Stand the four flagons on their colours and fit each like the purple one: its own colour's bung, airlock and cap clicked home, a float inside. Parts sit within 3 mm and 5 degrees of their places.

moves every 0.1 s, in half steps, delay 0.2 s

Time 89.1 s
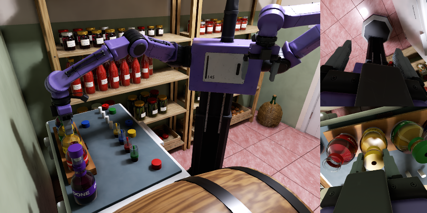C528 R401629435498600499449500586040e471546472 L593574444500600500402500518094e674518463

hold
hold
hold
R502496502500500500518
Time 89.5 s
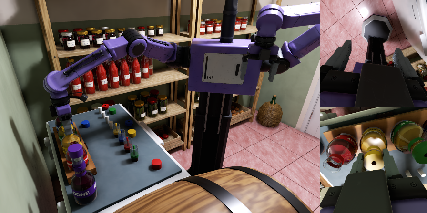C528 R401629435500600500449500586040e471545472 L592574443500600500402500518094e674518463

hold
hold
hold
R500496500e505502495
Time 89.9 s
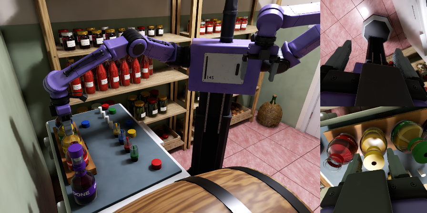C528 R401628435500600500449500586058e471545472 L592574443500600500402500518094e674518463

R500478500
R502454500
R505420505
R513402516
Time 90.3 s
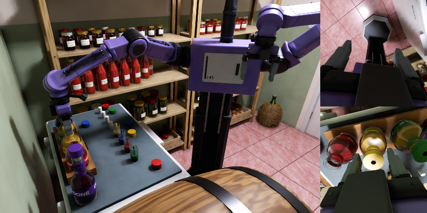C528 R401625435500600500449500586058e472544472 L592574443500600500402500518094e674518463

R536422542
R557462570500502500500
R576508592e568418517
R579532596500504498500e566432515
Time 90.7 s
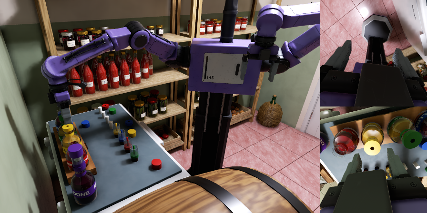C528 R404613439500600500449500586058e478531475 L592574443500600500402500518094e674518463

R579548596502504498500
R577556596502504498500
R578560594502504500500
R576558594500504500500
